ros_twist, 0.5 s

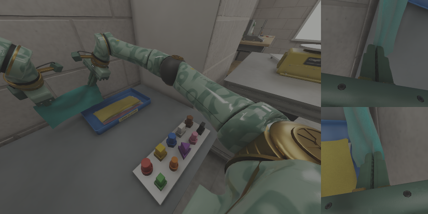R 782 -155 175, 44 42 -79, 83 14 54, 2. L 749 21 170, 53 8 -85, -84 -14 -53, 2. Base. Camera 205 -62 417, 55 -54 -64, -70 -71 0

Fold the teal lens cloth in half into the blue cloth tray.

right_twist: {linear: {x: 0.000, y: -0.001, z: 0.000}, angular: {x: 0.00, y: 0.00, z: 0.00}}
right_gripper: {position: 0.000}
left_twist: {linear: {x: 0.000, y: -0.001, z: 0.002}, angular: {x: 0.00, y: 0.00, z: 0.00}}
left_gripper: {position: 0.000}
cmd_vel: {linear: {x: -0.014, y: -0.135}, angular: {z: -0.251}}
